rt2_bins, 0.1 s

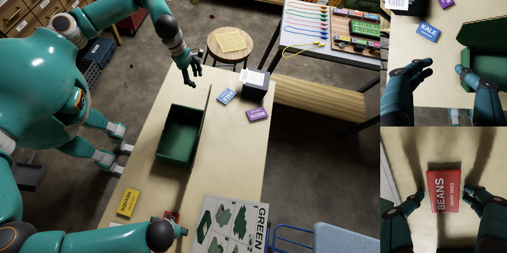R 623 -332 16, 0 0 -100, -100 -1 0, 76, tips 0 -47 146, 12 46 146, -12 46 146. L 589 224 172, 43 -2 -90, -4 -100 0, 43, tips 0 31 146, 12 -29 147, -12 -29 147. Base. Camera 680 -261 769, -9 41 -91, 97 23 0

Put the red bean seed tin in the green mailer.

0 128 128 129 128 128 128 116 128 130 128 128 126 128 128 126 128 128 128 128 128 128 128 169 128 128 128 128 128 128 128 128 128 128 128 128
